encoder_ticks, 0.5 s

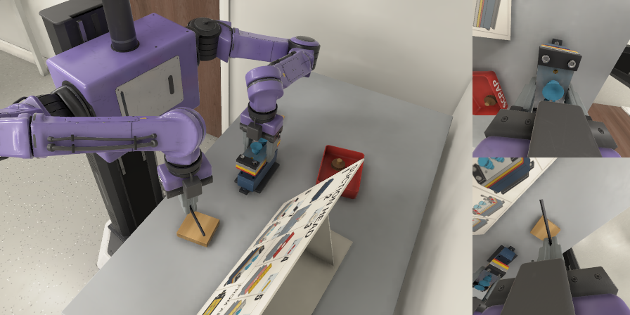R joints 143 42 53 116 97 94 -129, 420 -156 146, -1 0 -100, -37 -93 0, 4. L joints 79 43 112 122 -38 -136 50, 396 115 89, 0 0 -100, -98 -19 0, 56. Torso joints 637. Base. Camera 819 -470 808, -45 53 -72, 75 66 1
3672,2528,2654,3368,3150,3120,580,4,2949,2532,3326,3436,1617,501,2616,56,637,0,0,2048

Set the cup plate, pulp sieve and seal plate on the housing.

3673,2528,2654,3369,3150,3120,581,0,2927,2538,3325,3444,1588,513,2609,45,637,0,0,2048
